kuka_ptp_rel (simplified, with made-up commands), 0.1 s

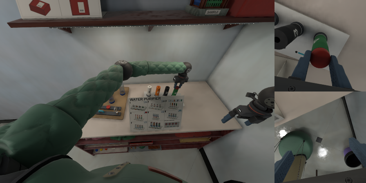R joints 101 99 -112 138 -100 84 -140, 437 -500 316, 0 0 -100, 0 -100 0, 110. L joints 77 -6 -96 60 81 -80 79, 824 -290 178, 0 1 -100, 22 -98 -1, 36. Torso joints 861. Base. Head 7 47. Camera 140 1 819, 67 8 -74, 12 -99 -1

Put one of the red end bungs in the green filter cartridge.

L: GRIP(24.9)
